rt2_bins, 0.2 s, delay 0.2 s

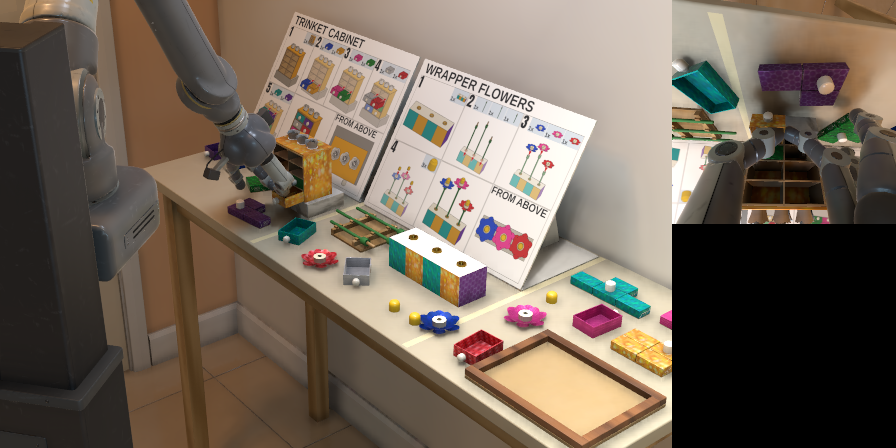R 624 -117 857, 43 -29 -86, 58 81 2, 0, tips 0 -11 175, 30 94 177, 0 9 178, -30 94 177. Base. Camera -1094 -684 1680, 86 23 -45, 25 -97 -2

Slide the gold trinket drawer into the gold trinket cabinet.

0 128 128 128 128 128 128 255 128 125 129 128 128 128 128 133 130 128 128 128 128 128 128
